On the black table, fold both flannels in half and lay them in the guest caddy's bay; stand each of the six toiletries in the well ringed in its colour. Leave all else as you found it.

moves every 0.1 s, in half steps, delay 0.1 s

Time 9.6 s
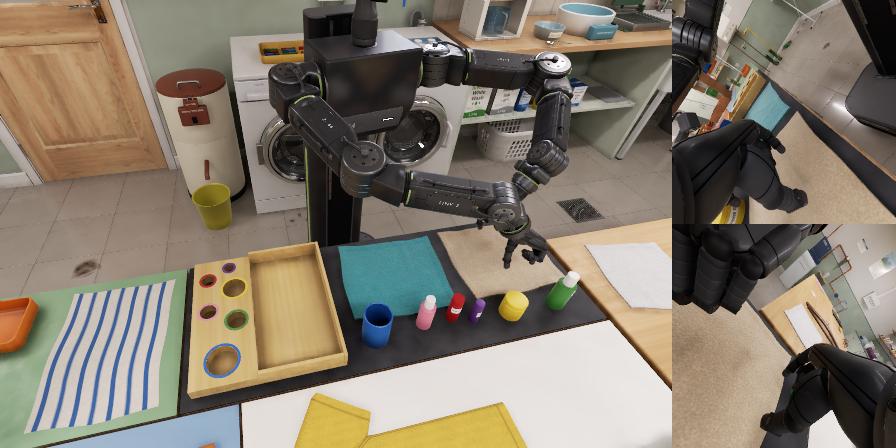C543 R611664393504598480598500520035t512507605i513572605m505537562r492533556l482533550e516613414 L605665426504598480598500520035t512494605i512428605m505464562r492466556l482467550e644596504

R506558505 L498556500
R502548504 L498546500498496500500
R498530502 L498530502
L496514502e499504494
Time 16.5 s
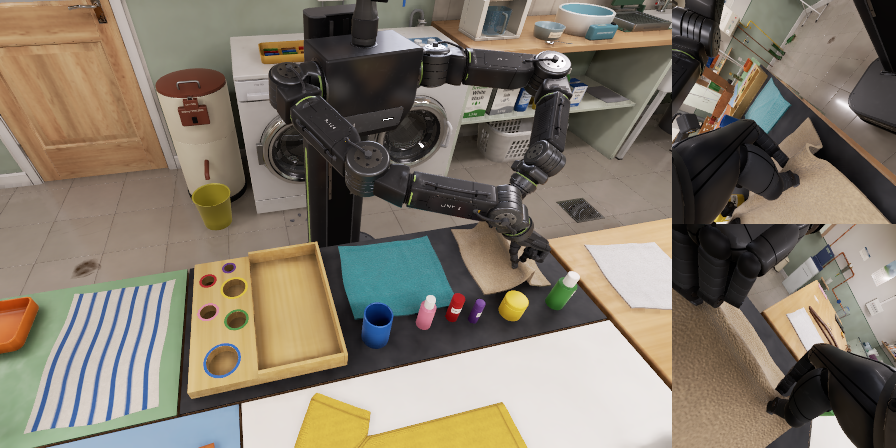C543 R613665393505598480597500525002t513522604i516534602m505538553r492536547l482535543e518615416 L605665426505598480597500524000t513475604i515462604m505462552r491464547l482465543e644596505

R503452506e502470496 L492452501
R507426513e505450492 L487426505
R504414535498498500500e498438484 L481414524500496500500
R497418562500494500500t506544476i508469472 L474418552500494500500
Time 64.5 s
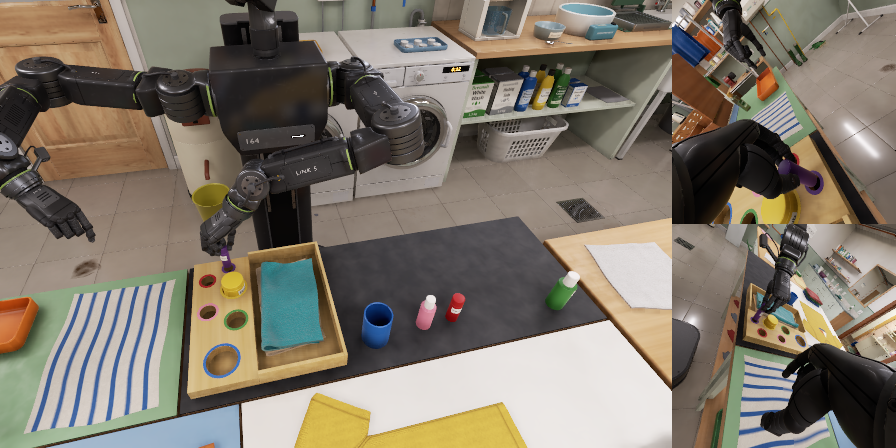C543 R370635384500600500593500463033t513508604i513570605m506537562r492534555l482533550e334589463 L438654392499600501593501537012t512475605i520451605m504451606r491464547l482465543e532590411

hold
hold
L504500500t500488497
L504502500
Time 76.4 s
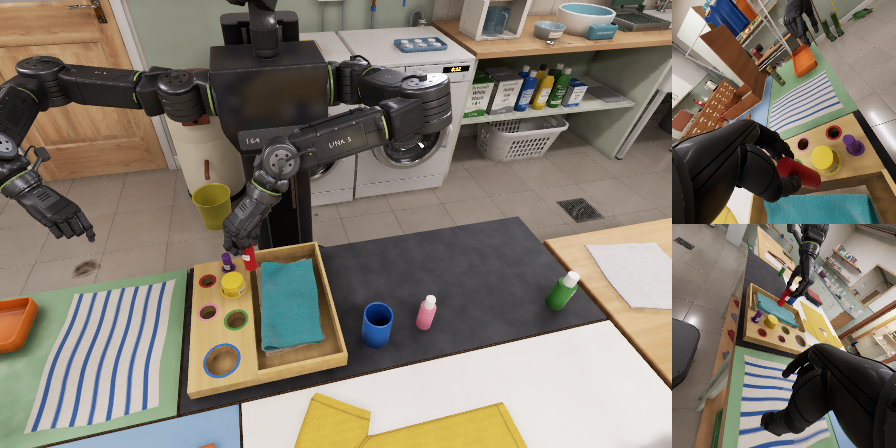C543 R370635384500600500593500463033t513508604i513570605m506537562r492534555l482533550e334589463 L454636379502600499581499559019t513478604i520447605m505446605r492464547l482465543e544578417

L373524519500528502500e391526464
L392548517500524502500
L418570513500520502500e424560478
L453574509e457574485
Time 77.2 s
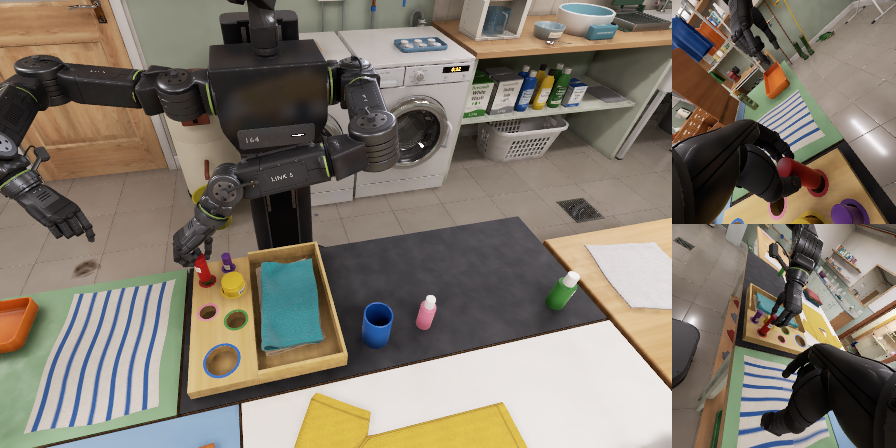C543 R370635384500600500593500463033t513508604i513570605m506537562r492534555l482533550e334588463 L428651382502600498591499541019t513478604i520447605m505446605r492464547l482465543e521593409

hold
hold
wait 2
L504498502
L504498502
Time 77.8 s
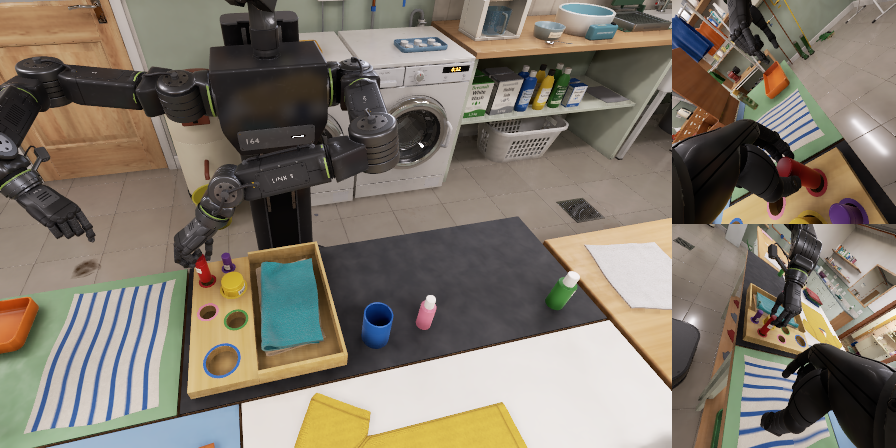C543 R370635384500600500593500463033t513508604i513570605m506537562r492534555l482533550e334589463 L428652382502600498591499541019t513478604i520447605m505446605r492464547l482465543e521594409

L504498502
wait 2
L504502502
L504506502e502518498
L504510502e500528500
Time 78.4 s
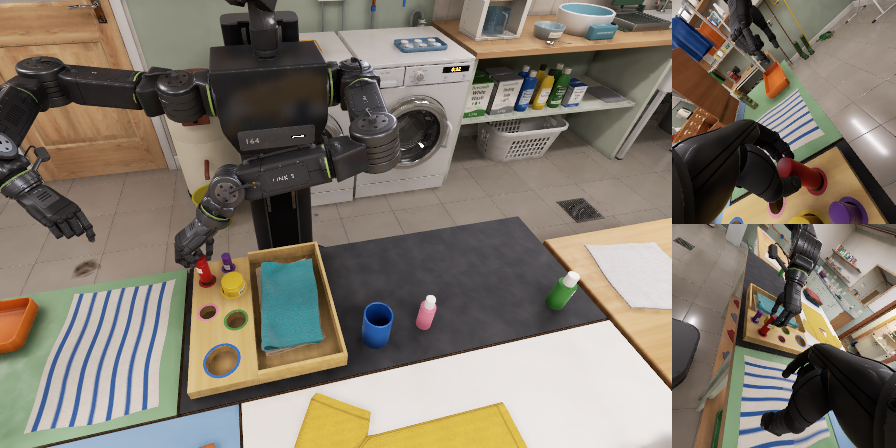C543 R370635384500600500593500463033t513508604i513570605m506537562r492534555l482533550e334589463 L429652382502600498591499541019t513478604i520447605m505446605r492464547l482465543e521594409

L504512502e500536500
L502514502
L502520502
L502522502
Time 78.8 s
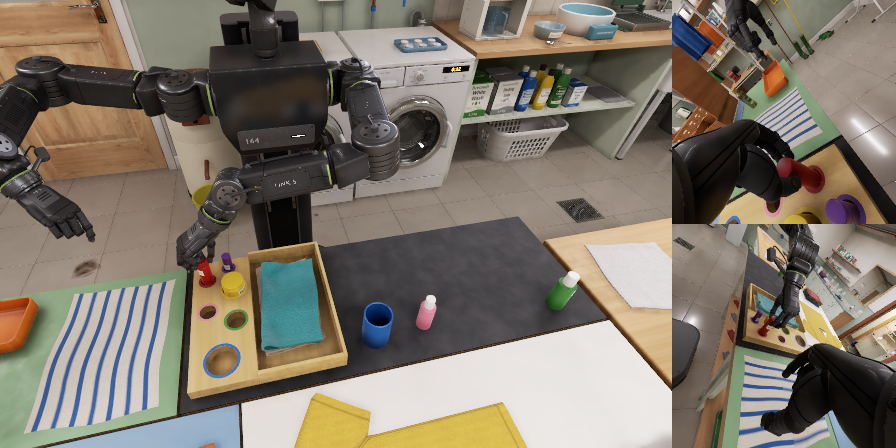C543 R370635384500600500593500463033t513508604i513570605m506537562r492534555l482533550e334589463 L429655382502600498591499541019t513478604i520447605m505446605r492464547l482465543e522599409

L502522502
L502518502
L502514502
hold
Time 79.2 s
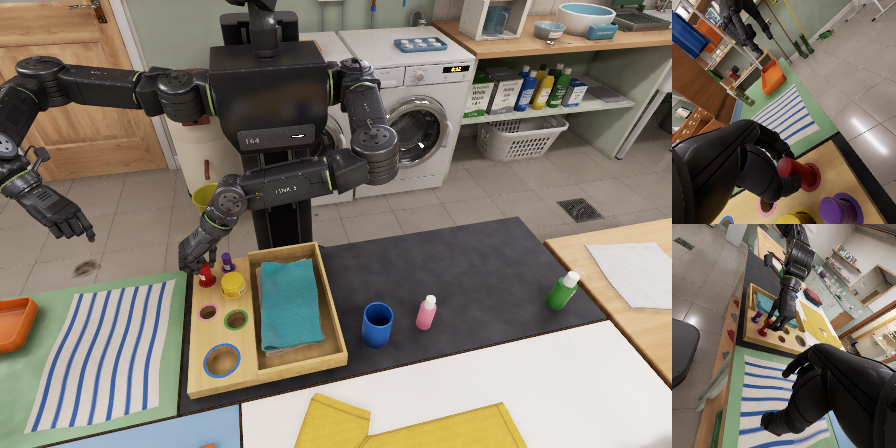C543 R370635384500600500593500463033t513508604i513570605m506537562r492534555l482533550e334589463 L429658382502600498591499542019t513478604i520447605m505446605r492464547l482465543e522601409

hold
hold
hold
Lt500493498i499503499m500504498
Lt500499500i500501500m500501500
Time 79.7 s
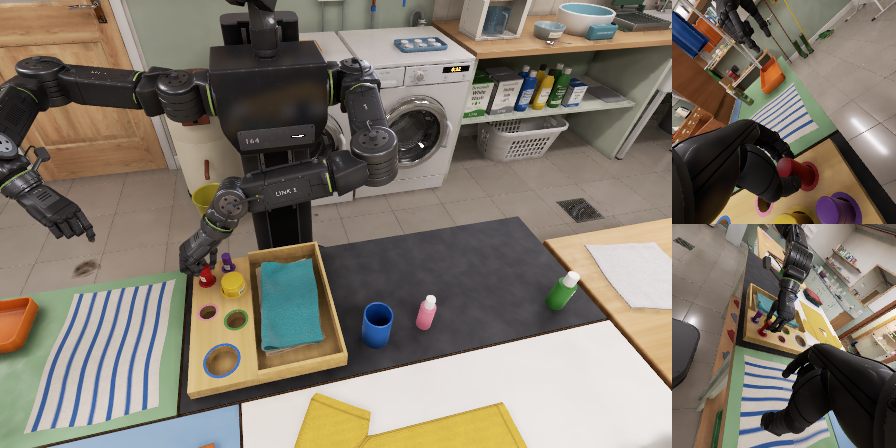C543 R370635384500600500593500463033t513508604i513570605m506537562r492534555l482533550e334589463 L429659382502600498591499541019t513478604i520447605m505446605r492464547l482465543e522602409

L502496502t500501500i500499500m500499500
L502494502t500501500i500498500m500498500
L502482502t500501500i500497500m500498500
L504468502t500502500i500497500m500497500
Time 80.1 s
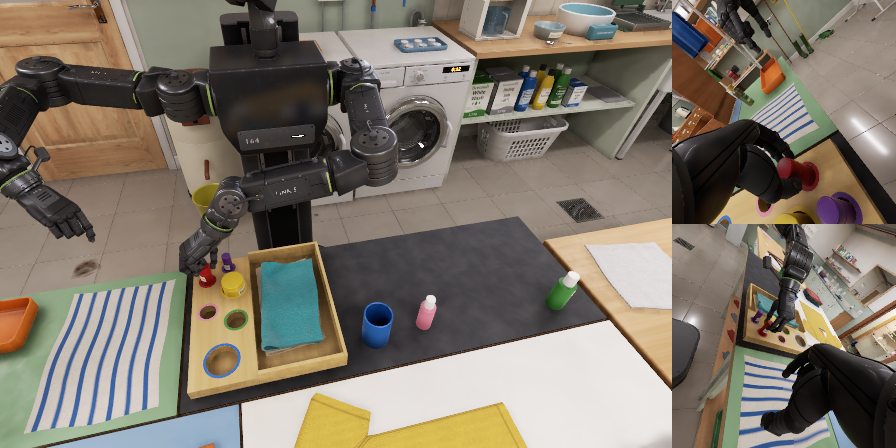C543 R370635384500600500593500463033t513508604i513570605m506537562r492534555l482533550e334589463 L429658382502600498591499541023t513480604i520445605m505444605r492464547l482465543e522602409

L523448496500494500500t500508500i500491500m500491500r500501503l500501503
L547440489500488500500t500513500i500486500m500486500
L583452477500480500500t500516500i500482500m500483500r500502506l501502505e569468511
L608476469500476500500t500518500i500482500m500482500l500501502e584480519
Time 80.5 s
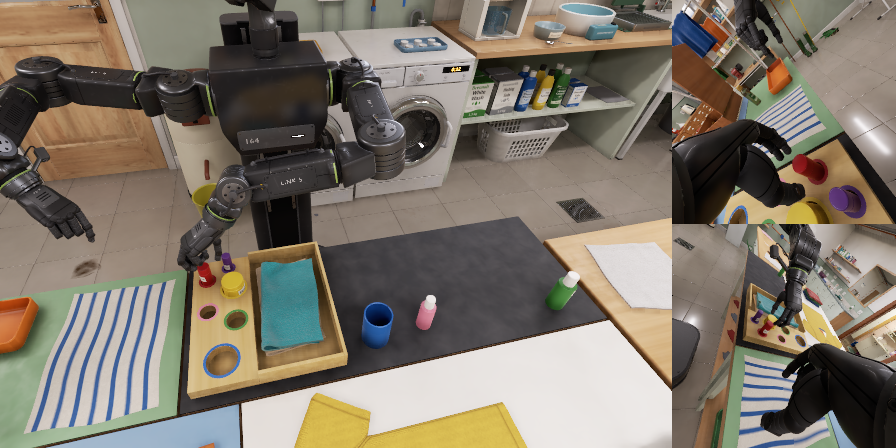C543 R370635384500600500593500463033t513508604i513570605m506537562r492534555l482533550e334589463 L433651381502600498589499545043t513489605i520434605m506433605r492465550l482466545e525598409

L623492463500472500500t500518499i500482500m500482500r500500503e592488526
L627500461502472500500i499487500m500487500r500500502l500500501e593492532
L627500461502472500500
L627500463502470500500r500500502
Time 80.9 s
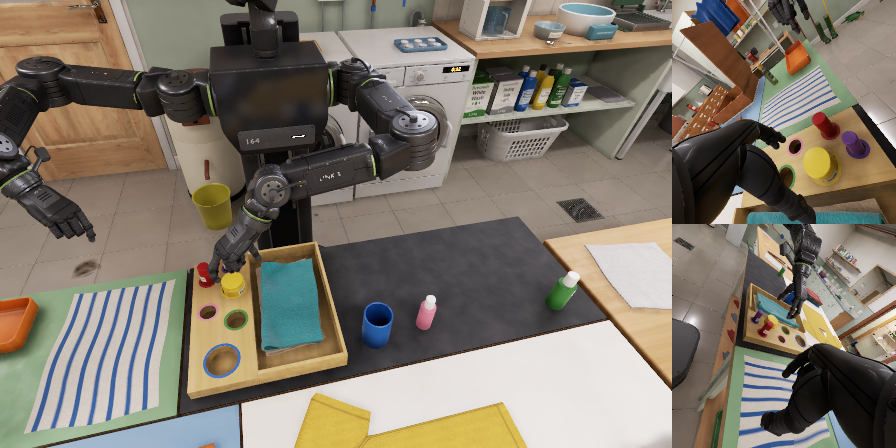C543 R370635384500600500593500463033t513508604i513570605m506537562r492534555l482533550e334589463 L454649374501600499581500559081t513509604i520413605m506413606r492466554l482467547e540595413

L627500463500470500500i500499500l500500501
L627500463500470500500l500500501
L629500461500472500500l501500502
L629500461500470500500e562496545
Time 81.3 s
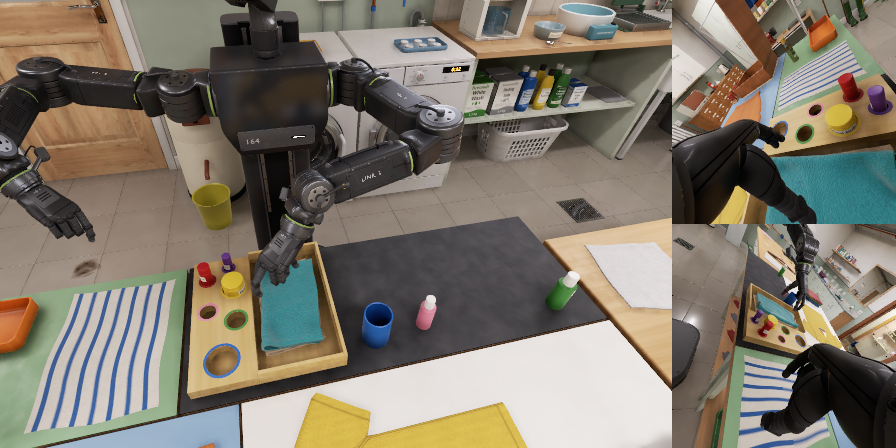C543 R370635384500600500593500463033t513508604i513570605m506537562r492534555l482533550e334589463 L475649368501600499569500572081t513510604i520411605m506412606r492466555l482467549e555595421

L627500461500470500500e556496544
L627500463500470500500e550496543
L627500463500470500500e544500541
L627500463500470500500e538500538
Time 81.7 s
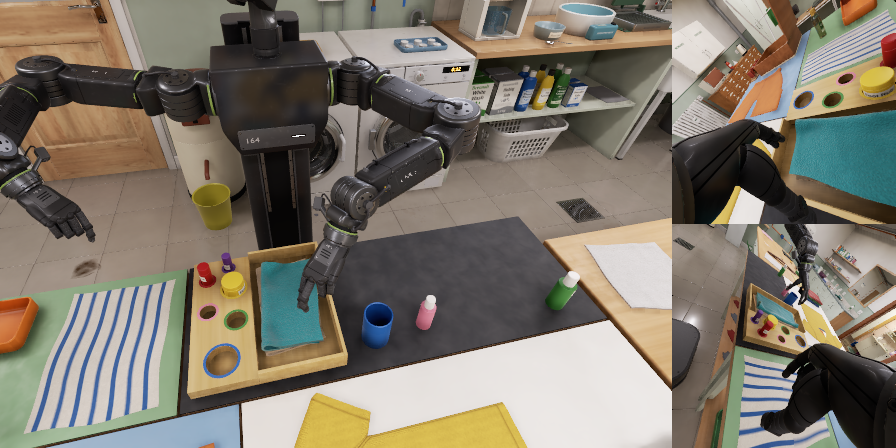C543 R370635384500600500593500463033t513508604i513570605m506537562r492534555l482533550e334589463 L500649360500600500554500584081t513510603i520412605m506412606r492466555l483467550e567595430

L625498463500472500500
L616500466500474500500
L594500472500478500500
L566500481500484500500
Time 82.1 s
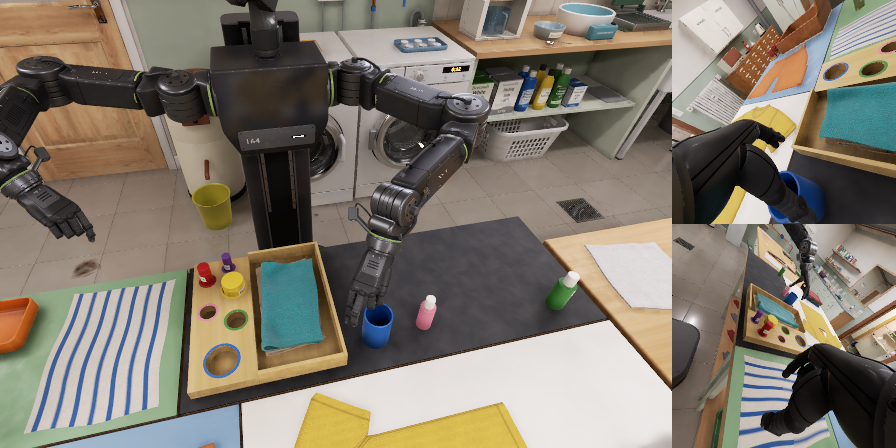C543 R370635384500600500593500463033t513508604i513570605m506537562r492534555l482533550e334589463 L517650354500600500541500591081t513510603i520412605m506412606r492466555l483467550e571595435

L537498490
hold
hold
hold
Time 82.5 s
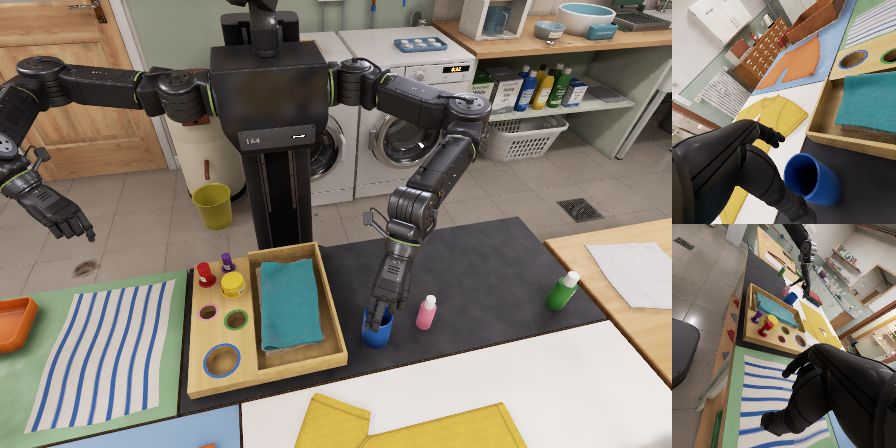C543 R370635384500600500593500463033t513508604i513570605m506537562r492534555l482533550e334589463 L524650352500600500537500593081t513510603i520412605m506412606r492466555l483467550e573596437

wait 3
L498498504
hold
hold
L502500502
hold
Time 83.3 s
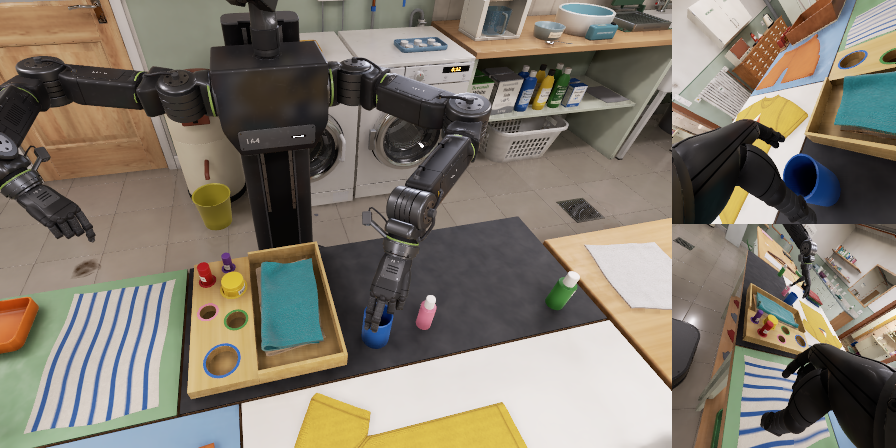C543 R370635384500600500593500463033t513508604i513570605m506537562r492534555l482533550e334589463 L524650352500600500537500593081t513510603i520412605m506412606r492466555l483467550e573596437

hold
L502508502t500496501i500505501m500504500
L502518502
L502532502t500495501i500505500m500504500
L502542500t500494500i500504500m500504500
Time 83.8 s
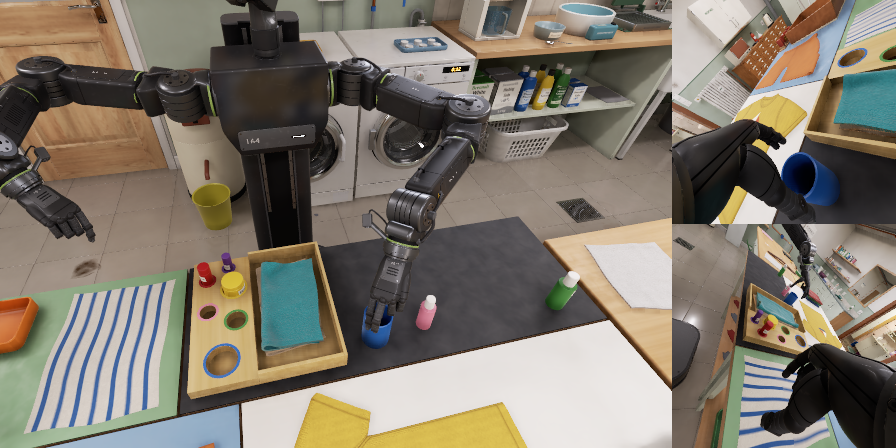C543 R370635384500600500593500463033t513508604i513570605m506537562r492534555l482533550e334589463 L524651352500600500537500593078t513506604i520417606m506415606r492466555l483467550e572597436

L504542500i500504500m500504500
L504534500t499496500i500504500m500504500
L502520502t499495500i500504500m500504500
Lt500495500i500504500m500505500
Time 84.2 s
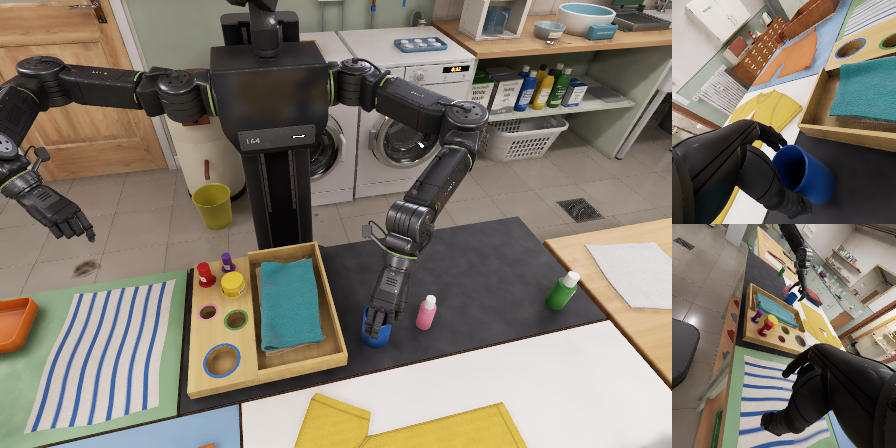C543 R370635384500600500593500463033t513508604i513570605m506537562r492534555l482533550e334589463 L524658352500600500537500593067t513500605i520422606m505420606r492466555l483467550e572600436

Lt500495500i500504500m500505500
Lt500496500i500504500m500505500
Lt500495500i500504500m500505500
Li500504500m500505500
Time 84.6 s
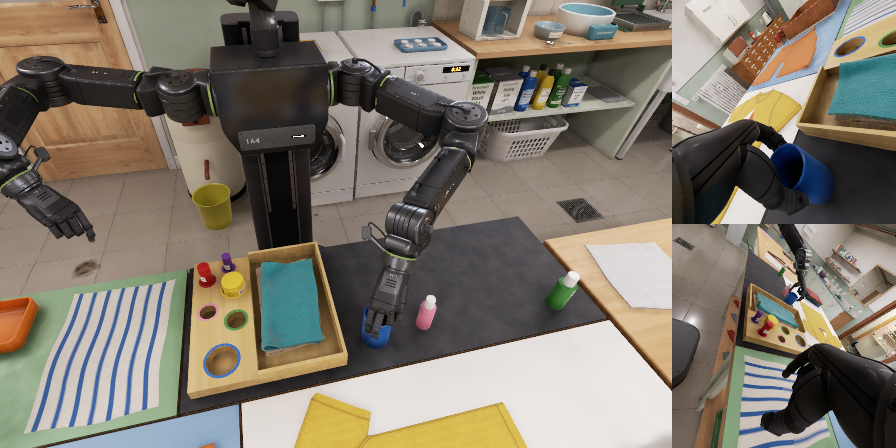C543 R370635384500600500593500463033t513508604i513570605m506537562r492534555l482533550e334589463 L524659352500600500537500593056t512495605i520427606m505426606r492466555l483467550e572601436

Lt500501500i501500500m500505500
Lt500498500m500501500
Lt500491500i500503500m500503499r500500499l500500499
Lt501484499i499506500m500505499r500500497l500500498
Lt501483499i499507500m500507499
Li499508500m500508499l500500498
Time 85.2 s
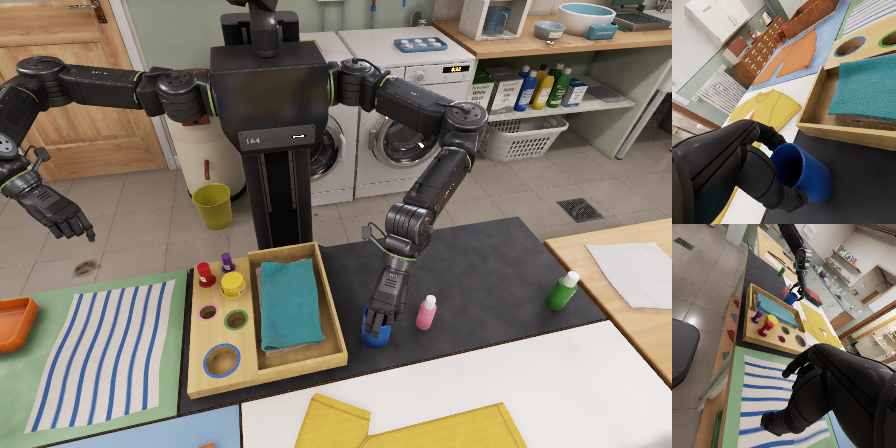C543 R370635384500600500593500463033t513508604i513570605m506537562r492534555l482533550e334589463 L524659352500600500537500593052t513492605i520428605m505428605r492466554l482467549e572601436

Li499509499m500509498r500500498l501500498
Lr500500498
Lr500500498l500500498
L502498502
L502488502t500484498i500507500m500508499r499500498l500500498e500490500
